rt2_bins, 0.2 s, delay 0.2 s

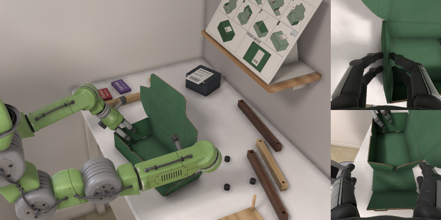R 595 -153 87, -1 72 -69, 100 2 0, 126, tips 18 -78 144, 18 82 142, -18 83 141, -18 -82 142. L 603 116 49, 57 -12 -81, -6 -99 11, 11, tips 18 14 146, 18 -13 146, -18 -13 146, -18 22 146. Base. Camera -39 -1045 1125, 46 66 -59, 82 -57 0

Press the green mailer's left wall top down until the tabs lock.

0 128 140 139 113 129 128 20 128 130 128 128 123 128 128 123 128 128 134 128 128 128 128 128 128 128 255 128 128 128 128 128 128 128 128 128 128 128 128 128 128 128
